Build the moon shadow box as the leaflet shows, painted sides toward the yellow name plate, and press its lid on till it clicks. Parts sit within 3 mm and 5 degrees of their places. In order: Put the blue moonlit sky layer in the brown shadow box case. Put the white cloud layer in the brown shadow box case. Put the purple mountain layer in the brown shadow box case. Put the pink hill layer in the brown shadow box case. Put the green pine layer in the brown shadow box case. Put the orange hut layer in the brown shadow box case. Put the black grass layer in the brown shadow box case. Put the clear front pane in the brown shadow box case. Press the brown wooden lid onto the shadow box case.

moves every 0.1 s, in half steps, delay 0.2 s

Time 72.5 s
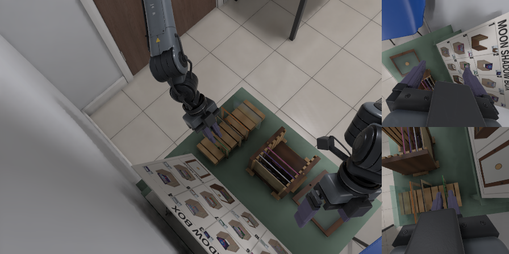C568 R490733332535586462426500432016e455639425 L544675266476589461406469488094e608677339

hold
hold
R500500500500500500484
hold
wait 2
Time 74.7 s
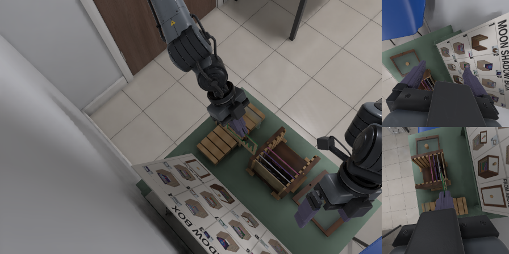C568 R512706325535586462426500432002e454631418 L544675266476589461406469488094e608677339

R595500469
R590500472
R580502473
R554508481
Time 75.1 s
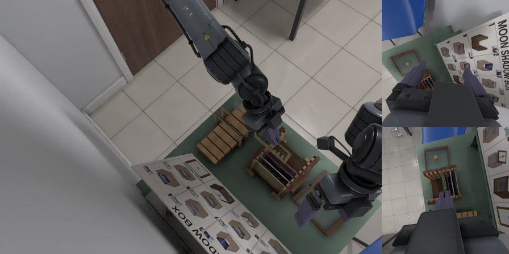C568 R533706318535586462426500432002e464634405 L544675266476589461406469488094e608677339

R530516491
R510512496
R501504499
hold
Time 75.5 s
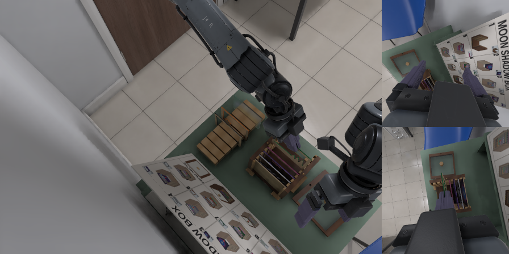C568 R544709315535586462426500432002e472637398 L544675266476589461406469488094e608677339

hold
R500510500
R499524501500498500500
R500532500e506506500
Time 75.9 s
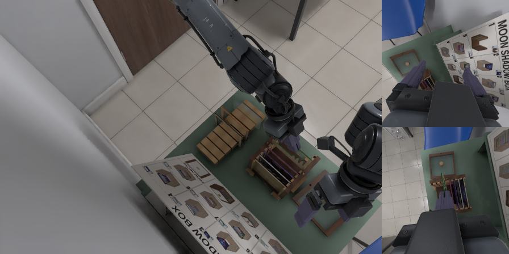C568 R543709315535586462426500433002e473637398 L544675266476589461406469488094e608677339

R500540500e508510500
R500560500e515522505
R501576501e523530506
R500576500e525528503
